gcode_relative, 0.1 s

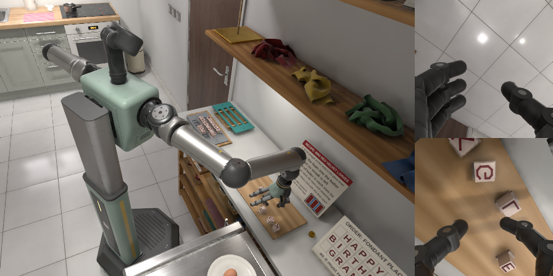R 311 -675 98, -2 5 -100, -59 81 5, 36, tips 0 -28 145, 23 100 131, 0 26 146, -23 102 129. L 250 698 -4, -1 0 -100, -19 98 1, 40, tips 0 29 145, 23 -28 147, 0 -28 147, -23 -28 147. Base. Camera -474 -857 1104, 60 45 -66, 64 -76 6

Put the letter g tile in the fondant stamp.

T1 G91 G1 X-13.4 Y-7.8 Z-1.7 A0.0 B0.0 C-0.6 S36.1
T2 G91 G1 X0.0 Y0.0 Z0.0 A0.0 B0.0 C0.0 S40.0
